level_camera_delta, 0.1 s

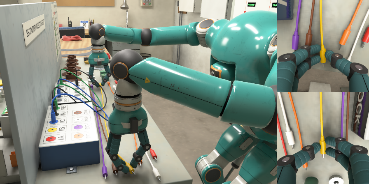R -175 362 1104, 1 100 0, -97 1 -24, 7, tips 0 -12 145, 12 12 147, -12 12 147. L -19 362 496, 1 100 0, 93 -1 38, 6, tips 0 12 146, 12 -12 147, -12 -11 147. Base. Camera 1189, 0 34 94, 100 -1 0

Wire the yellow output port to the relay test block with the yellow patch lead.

R500489497499499508493t500503499i500497499m500497499 L493490509496504507494t500496499i500503499m500503499 B500500500
